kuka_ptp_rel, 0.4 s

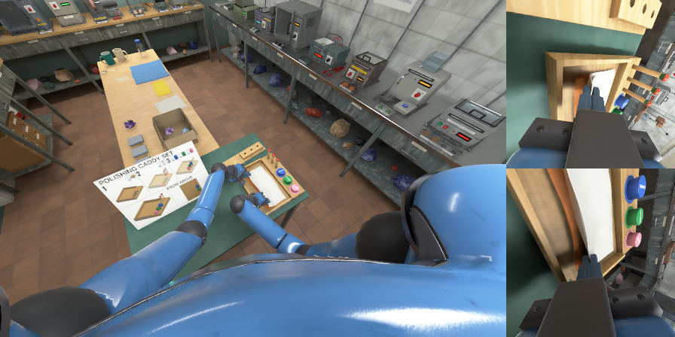R joints -36 -1 90 -41 -100 14, 408 -151 45, 23 -63 -74, 24 -70 67, 3. L joints -20 24 56 38 -57 24, 587 -87 44, 22 -63 -75, 25 -70 67, 5. Torso joints 836. Base. Head -12 57. Camera 99 -15 869, 53 -11 -84, -21 -98 0

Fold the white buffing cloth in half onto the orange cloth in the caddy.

R: PTP_REL {A1 -0.10, A2 -0.03, A3 0.18, A4 0.00, A5 -0.17, A6 -0.02}
R: GRIP(19.5)
L: PTP_REL {A1 0.03, A2 -0.12, A3 0.30, A4 -0.07, A5 -0.16, A6 0.11}
L: GRIP(17.9)
